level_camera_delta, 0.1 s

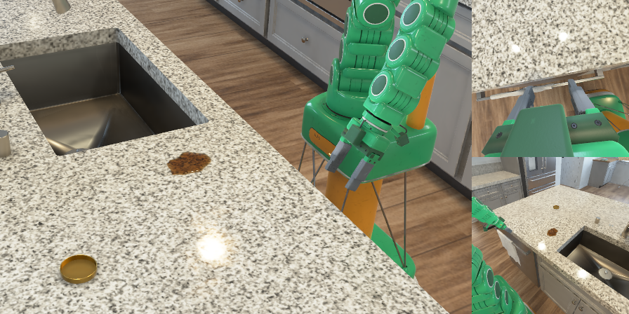R 283 886 1306, -44 86 -24, -46 1 89, 69. Camera 1856, 3 54 84, 100 -5 0

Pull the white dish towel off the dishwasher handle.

R547524462501498499500
